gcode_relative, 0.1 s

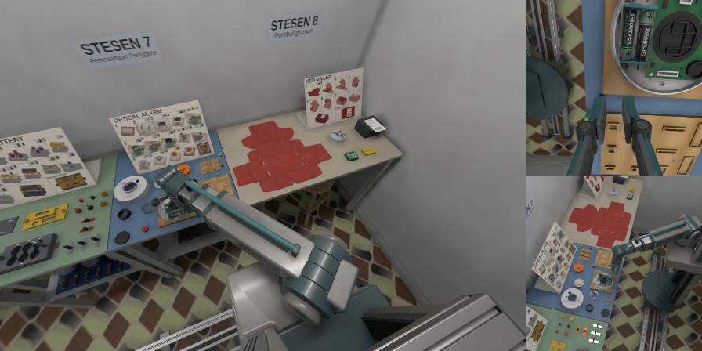R 492 319 69, 0 0 -100, 100 10 0, 17. Base. Camera 24 144 830, 55 -21 -81, -35 -94 0

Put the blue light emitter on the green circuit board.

G91 G1 X-2.9 Y-4.4 Z-4.1 A0.0 B0.0 C-5.2 S17.2
